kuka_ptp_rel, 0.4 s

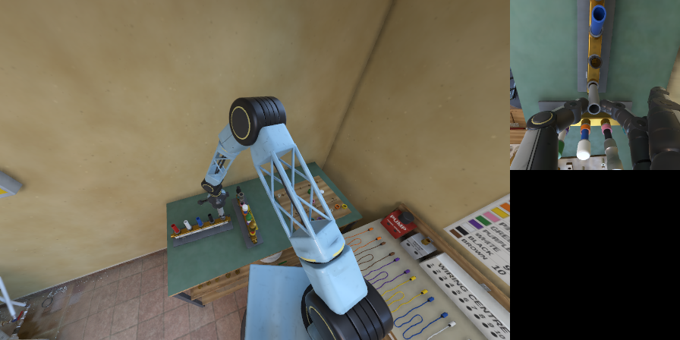R joints -30 52 17 106 -35 25 51, 533 442 195, 4 2 -100, 93 37 5, 15, tips 0 -22 175, 30 103 174, 0 16 177, -30 100 175. Torso joints 732. Base. Head 3 47. Camera 20 208 1103, 68 4 -73, 5 -100 0

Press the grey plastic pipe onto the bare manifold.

PTP_REL {A1 -0.81, A2 1.76, A3 -1.09, A4 -0.70, A5 -0.39, A6 -1.30, A7 0.40}
GRIP(0.2)
